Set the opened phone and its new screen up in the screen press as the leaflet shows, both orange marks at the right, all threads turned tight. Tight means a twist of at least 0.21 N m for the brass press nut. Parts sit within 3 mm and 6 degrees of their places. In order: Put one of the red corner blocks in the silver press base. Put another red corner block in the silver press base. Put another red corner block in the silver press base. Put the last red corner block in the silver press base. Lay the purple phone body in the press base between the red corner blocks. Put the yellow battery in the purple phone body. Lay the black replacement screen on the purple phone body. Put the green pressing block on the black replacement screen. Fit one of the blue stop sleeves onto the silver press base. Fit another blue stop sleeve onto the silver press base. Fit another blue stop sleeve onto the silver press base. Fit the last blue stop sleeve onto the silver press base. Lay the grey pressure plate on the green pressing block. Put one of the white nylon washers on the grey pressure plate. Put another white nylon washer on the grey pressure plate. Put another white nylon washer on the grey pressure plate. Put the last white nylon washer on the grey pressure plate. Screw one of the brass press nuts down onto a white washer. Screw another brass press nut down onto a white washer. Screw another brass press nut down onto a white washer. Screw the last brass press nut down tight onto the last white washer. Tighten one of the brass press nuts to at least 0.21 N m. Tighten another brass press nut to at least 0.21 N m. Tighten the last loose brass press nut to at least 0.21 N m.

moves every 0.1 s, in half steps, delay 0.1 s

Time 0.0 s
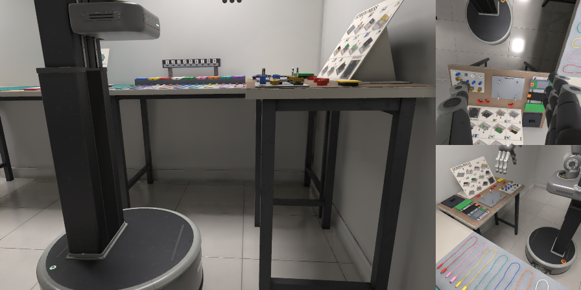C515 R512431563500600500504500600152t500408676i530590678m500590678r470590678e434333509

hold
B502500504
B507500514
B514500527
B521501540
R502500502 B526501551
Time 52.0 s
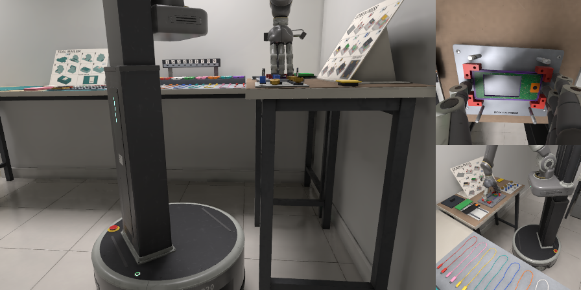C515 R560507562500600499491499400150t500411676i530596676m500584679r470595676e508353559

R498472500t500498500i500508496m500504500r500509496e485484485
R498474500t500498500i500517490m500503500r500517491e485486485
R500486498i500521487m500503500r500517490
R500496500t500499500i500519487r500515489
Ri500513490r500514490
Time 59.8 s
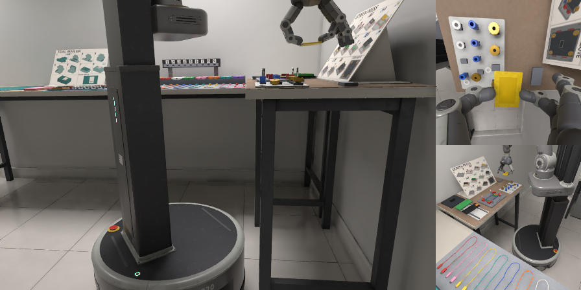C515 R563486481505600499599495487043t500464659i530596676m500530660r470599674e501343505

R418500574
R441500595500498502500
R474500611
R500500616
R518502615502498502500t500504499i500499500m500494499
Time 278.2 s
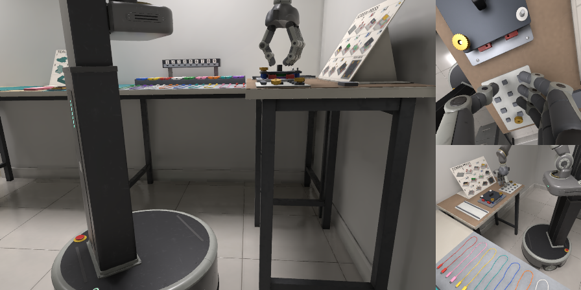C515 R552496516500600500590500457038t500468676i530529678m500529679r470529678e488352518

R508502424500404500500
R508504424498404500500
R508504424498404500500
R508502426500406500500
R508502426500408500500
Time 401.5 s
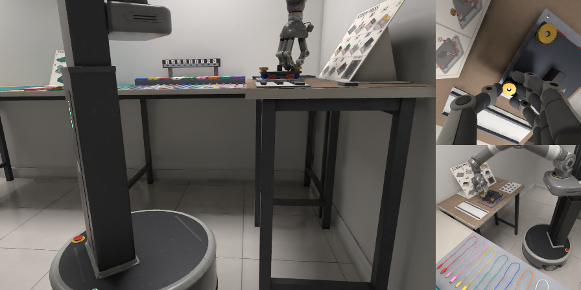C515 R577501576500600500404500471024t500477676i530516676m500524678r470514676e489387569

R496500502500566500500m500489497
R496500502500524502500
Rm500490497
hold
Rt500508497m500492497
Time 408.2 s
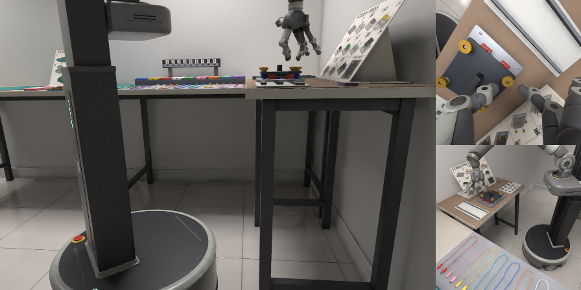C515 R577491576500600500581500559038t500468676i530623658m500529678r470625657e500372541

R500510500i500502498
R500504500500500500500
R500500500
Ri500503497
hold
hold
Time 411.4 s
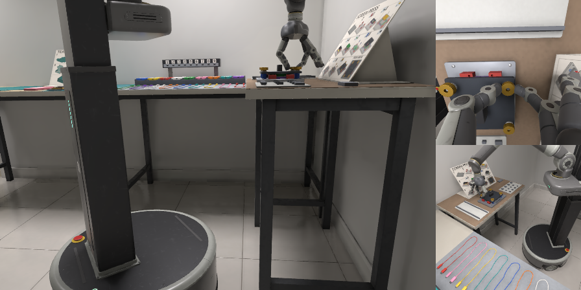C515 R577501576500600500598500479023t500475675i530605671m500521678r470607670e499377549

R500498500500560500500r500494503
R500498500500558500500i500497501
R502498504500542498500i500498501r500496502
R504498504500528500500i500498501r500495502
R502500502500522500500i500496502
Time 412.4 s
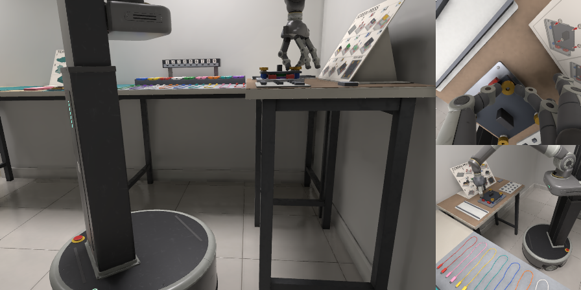C515 R577501575500600499561499421023t500475675i530598675m500521678r470594676e496379555

R504498502500534500500
hold
Ri500498500
R506500502
R500500500500500500500i500498501
R500500500
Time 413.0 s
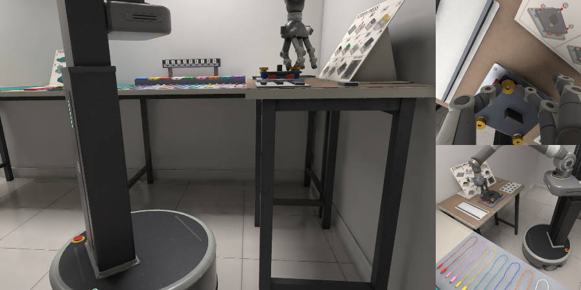C515 R576501575500600499544499410022t500475675i530596676m500521678r470594676e495380558

hold
hold
R500500500
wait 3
Rt500521492m500469486
R504500502t500510497m500484495
R508500503502498498500t500499500m500499500
R508500503502492498500t500498500m500501500
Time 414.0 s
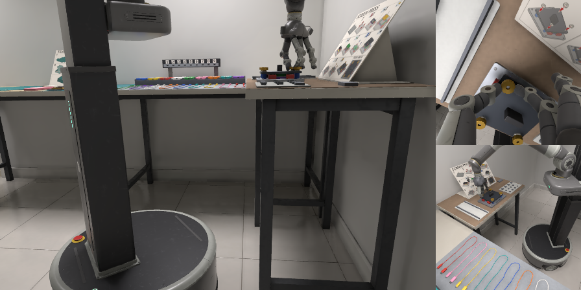C515 R576501575500600499544499410023t500475675i530595677m500521678r470594676e495379558

R506500502500480500500t500498500m500502500
R502500500500442500500t500497499m500503499
R500500500500406500500t500495500i500510495m500506500r500510495
R500498498500390500500t500495500i500517491m500507499r500517491
R500500500500386500500t500498500i500517490m500504500r500517491
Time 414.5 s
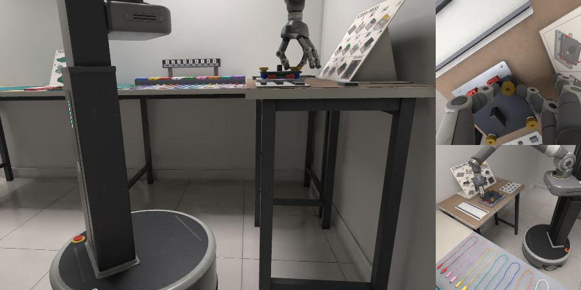C515 R577501576500600500584500446034t500470675i530600674m500527678r470599674e497378553

R500500500500386500500i500514490r500516490
R500500500500394500500t500500501i500510492r500514490
R500500500500436500500i500511491r500511491
R500500500500480500500
Ri500505496
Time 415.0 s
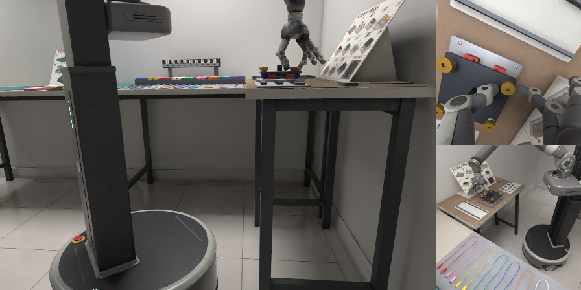C515 R577501576501600500596499528039t500468676i530621660m500530678r470622659e501376545

Rr500504496
Ri500501499
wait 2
Rt500506500m500496501r500503497
hold
R500500500500502500500t500506500m500495500
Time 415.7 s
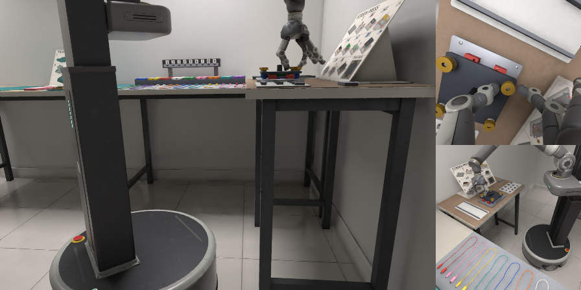C515 R577501576501600500596499527035t500470676i530625657m500528678r470621660e501376545

Rt500506500m500494500
R500500500500502500500t500501500m500494500
R502500500500502502500m500494500
R502500500500506502500t500506498i500499501m500492497
R500500500500512500500t500516494i500494505m500480491r500501499
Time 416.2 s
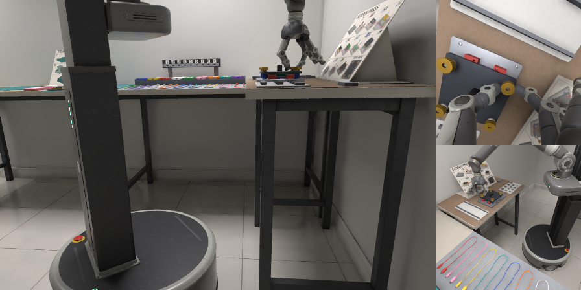C515 R577501576500600500597500525026t500473677i530625657m500522679r470620661e501376545

R498500500500514500500t500525490i500493506m500470485r500497502
R500498500500514500500t500525490i500492506m500467484r500494505
R500498500500514500500i500492506r500494505
R500500500500496500500i500492506r500496503
Ri500492505r500496503
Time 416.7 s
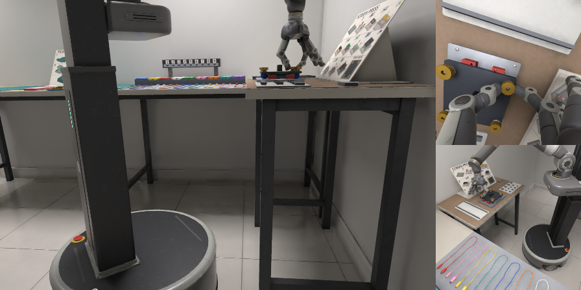C515 R577501576500600500599500515023t500475676i530614665m500522678r470612667e501377546

Ri500492505
Ri500492505
Ri500492505r500498501
Rt500516494i500496502m500478491r500499500
Rt500504499i500503498m500494499r500501499
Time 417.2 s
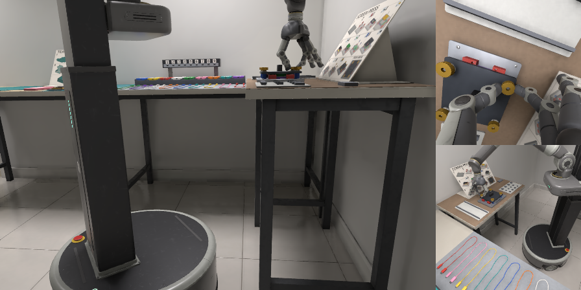C515 R577501576500600500598500518023t500475676i530602673m500522678r470608670e501377545

Rt500499500i500506497m500501500r500502499
Rt500498500i500505497m500502500r500499501
Rt500497500m500503500r500500501
Rt500495500i500502498m500505500r500502499
Rt500495500i500510493m500505500r500509493
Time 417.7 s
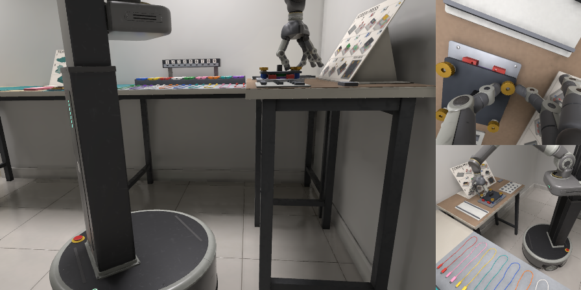C515 R577501576500600500598500518030t500472676i530607670m500525678r470609670e501377545

Rt500497500i500512491r500510492
Ri500513491r500512490
Rr500509493
Ri500505496r500506495
Rr500503497
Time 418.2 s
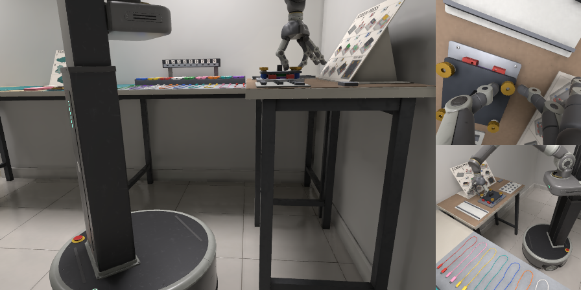C515 R577501576500600500598500518038t500468676i530623659m500529678r470623659e501377545

R500498500i500501499
R500498500500494500500i500504496
R500498500500492500500i500504496
hold
R500500498500498500500i500504496
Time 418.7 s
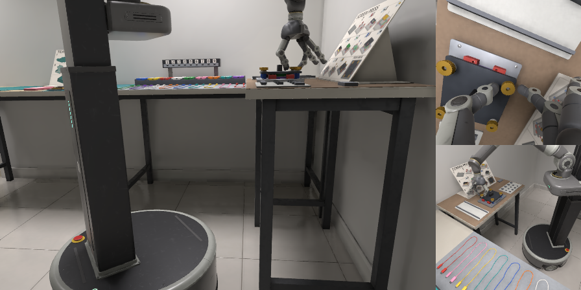C515 R577501576500600500598500522038t500468676i530622660m500529678r470624657e501376545

Ri500503497
R500500500
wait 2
Rt500503500m500498500
R500500500500502500500t500506500m500494500
hold
Rt500506500m500494500
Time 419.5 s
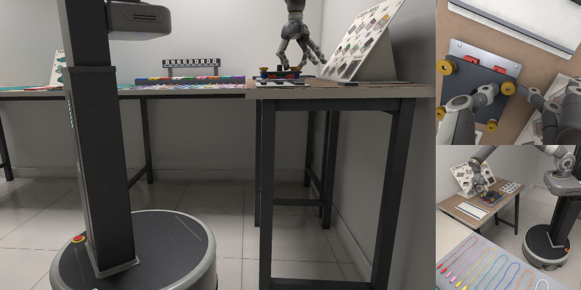C515 R577501576500600500598500522034t500470676i530621660m500527678r470624657e501377545

R500500502500502500500t500501500m500494500
R500500502500506500500t500502499m500498499
R500500500500518500500t500510497i500502498m500486495r500497503
R500500500500532500500t500519493i500498501m500474489r500494505
R500500502500544498500t500525490i500495504m500466484r500492506
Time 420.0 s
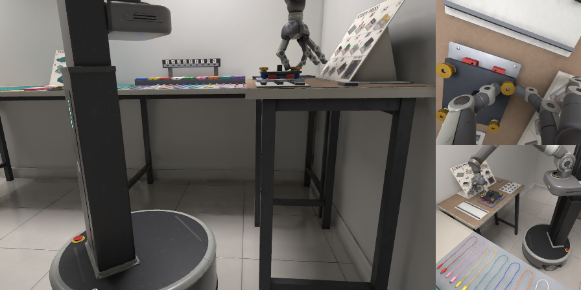C515 R577501576500600500599500515026t500473676i530620661m500522678r470624657e501377546

R500498502500548498500i500494505m500467484r500492506
R500498502500548500500t500524490i500495503r500492506
R500498500500550500500i500496502m500467484r500492505
R500498498500550500500i500497502r500492505
R500500500500550500500i500492505r500492505
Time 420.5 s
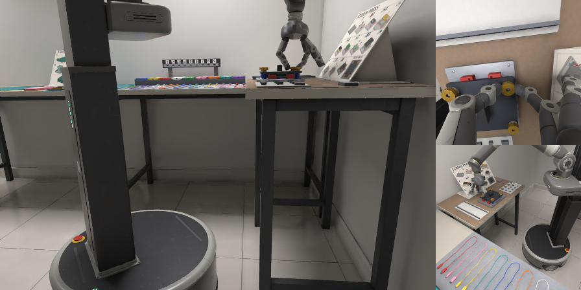C515 R577501576500600500595500470023t500475676i530610669m500521678r470612667e499377550

R498500496500550500500i500492505r500493504
R497500492500550500500t500522491i500495503r500492504
R497500492500550502500i500497501r500493504
R498500496500548502500
R498500496500530500500i500497501r500495503
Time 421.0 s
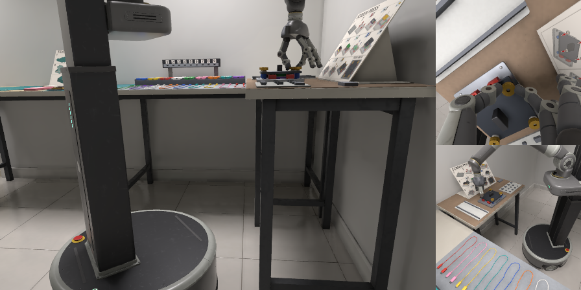C515 R577501576500600500571500430023t500476675i530602673m500522678r470600673e497378554

Ri500496502r500496502
Ri500495502
hold
Rt500517494m500474489
Rt500506498i500502499m500491497
R494498494t500499500i500503499m500501500r500501500
Rt500498500m500502500
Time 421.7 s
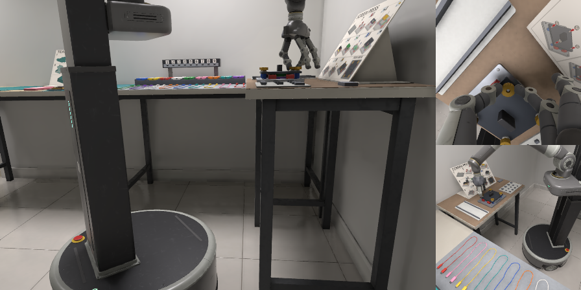C515 R578501577501600500561500421023t500476676i530596676m500522678r470595676e496379555

R496494496t500497500m500503500
R498478498t500497500m500503500
R494464494t500495500i500513493m500505500r500513492
R470460476498494500500t500496500i500516490r500517490
R441462454498490500500i500519487r500519488
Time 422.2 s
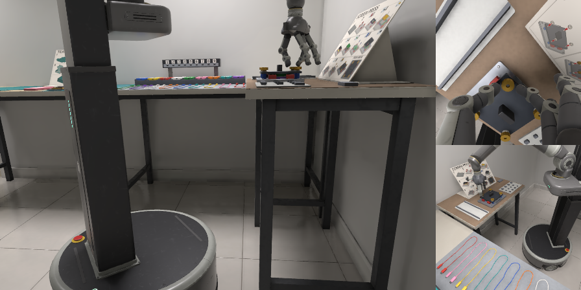C515 R577496575500600500561500421033t500471676i530601673m500527678r470599674e494376554

R422476439500488500500t500499500i500513490r500516489
R412492430500486502500i500510492r500511491
R408500430500486502500i500506495r500507494
R412506432500486502500
R424520441498488502500i500502498r500502498
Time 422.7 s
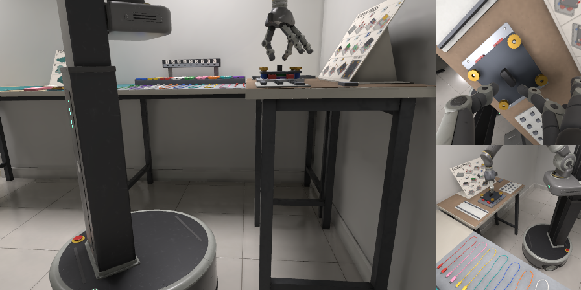C515 R556491559501600500570500429038t500468676i530622659m500529678r470622659e481357545

R443536454498490502500
R470544476r500501499
R491540491
R500524498
hold
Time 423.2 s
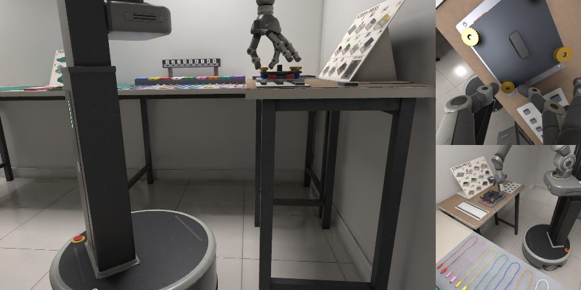C515 R543500549500600500575499434038t500468676i530624657m500529678r470624657e480354541

hold
hold
hold
Rt500505500m500495500
R498502500
R498502500500502500500t500505500m500495500
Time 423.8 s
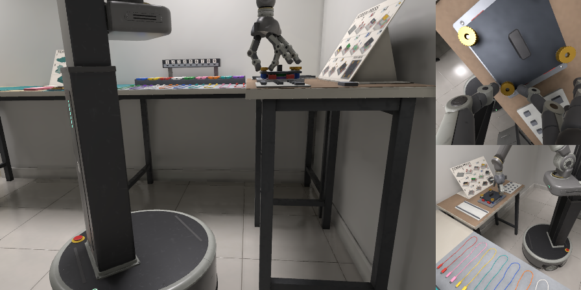C515 R543501549500600500575500434034t500470676i530624657m500527678r470624657e481355541

R498500500t500505500m500495500
Rt500505500m500495500
R500500498500504500500t500501500m500499500
R500500498500518500500t500508497i500497503m500487495r500498502
R500500500500534500500t500517493i500494505m500475489r500496504
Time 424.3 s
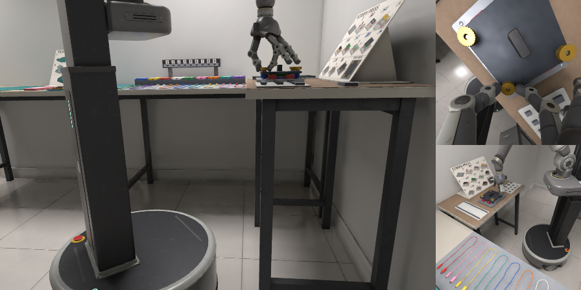C515 R542501549500600500572500431026t500474676i530624657m500523679r470624657e481355542

R498500500500546500500t500523490i500493506m500466484r500493506
R498498500500554500500i500492506m500468485r500492506
R500498500500556500500t500522491i500492506m500467485r500492506
R500498498502554500500i500492506r500492506
R500498498502554500500i500492505r500492505
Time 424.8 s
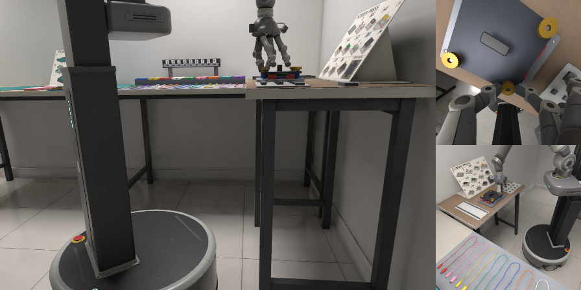C515 R542501549500600500533500405023t500476675i530614666m500521677r470615665e479356547

R498498500500556500500i500492505r500492505
R498498500500556500500i500492505r500492505
R498498498500554500500i500492505r500492505
R498498498500554500500i500492504r500492504
R500498498500556500500i500494503r500492504
